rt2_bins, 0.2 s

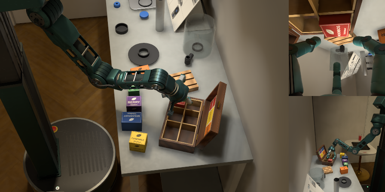R 569 -176 915, 33 56 -76, -55 77 32, 75, tips 0 -46 152, 40 23 153, -39 23 153. Base. Camera 234 -1182 2253, 11 60 -79, 98 -19 -1

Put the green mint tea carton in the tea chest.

0 126 134 140 148 123 84 124 128 128 128 128 128 128 128 128 128 128 128 128
